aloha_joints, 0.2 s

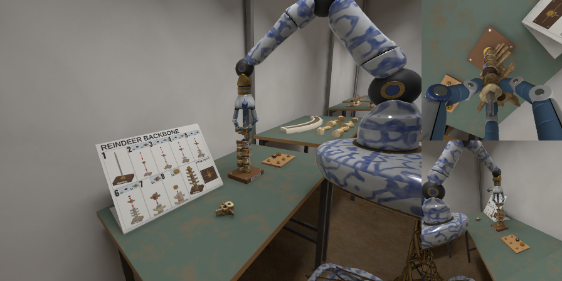R joints -7 27 14 102 -10 50 13, 508 139 993, 5 -1 -100, 98 22 5, 24, tips 0 -21 146, 17 10 146, -17 10 146. Torso joints 569. Base. Camera -63 756 1168, 78 -58 -26, -61 -79 -8
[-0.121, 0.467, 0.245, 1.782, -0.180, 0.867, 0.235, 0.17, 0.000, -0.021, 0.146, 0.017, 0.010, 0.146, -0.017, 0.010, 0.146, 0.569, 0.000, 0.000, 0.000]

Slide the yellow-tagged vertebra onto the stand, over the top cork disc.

[-0.128, 0.495, 0.237, 1.803, -0.191, 0.817, 0.245, 0.06, 0.000, -0.008, 0.140, 0.003, -0.002, 0.137, -0.002, 0.000, 0.138, 0.569, 0.000, 0.000, 0.000]
